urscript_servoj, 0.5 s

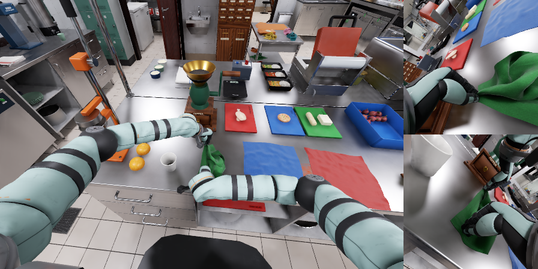R joints 52 16 -82 97 45 -107 132, 390 30 873, 5 0 -100, 100 -5 5, 0, tips 13 38 105, 20 41 105, 4 37 105. L joints 66 28 -78 66 75 -41 27, 567 34 902, 0 0 -100, -74 67 0, 0, tips 11 -34 105, 16 -44 106, 4 -36 104. Torso joints 358. Base. Head 6 46. Camera 89 8 1488, 67 7 -74, 10 -100 0
servoj([0.9091, 0.2856, -1.4393, 1.6985, 0.7814, -1.8683, 2.2982]) # right
rq_move(255) # right
set_thumb([0.013, 0.038, 0.105]) # right
set_index([0.020, 0.041, 0.105]) # right
set_middle([0.004, 0.037, 0.105]) # right
servoj([1.1454, 0.4947, -1.3592, 1.1545, 1.3033, -0.7218, 0.4722]) # left
rq_move(255) # left
set_thumb([0.011, -0.034, 0.105]) # left
set_index([0.016, -0.044, 0.106]) # left
set_middle([0.004, -0.036, 0.104]) # left
set_torso([0.358])
set_base([0.000, 0.000, 0.0000])
set_head([0.0982, 0.7994])

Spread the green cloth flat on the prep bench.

servoj([0.9115, 0.2926, -1.4141, 1.7260, 0.8166, -1.9052, 2.2948]) # right
set_thumb([0.014, 0.049, 0.101]) # right
set_index([0.017, 0.032, 0.101]) # right
set_middle([0.004, 0.035, 0.104]) # right
servoj([1.1451, 0.4961, -1.3589, 1.1562, 1.3016, -0.7211, 0.4732]) # left
set_thumb([0.015, -0.054, 0.097]) # left
set_index([0.016, -0.030, 0.100]) # left
set_middle([0.004, -0.032, 0.102]) # left
set_base([0.000, 0.000, -0.0001])
set_head([0.1002, 0.7989])
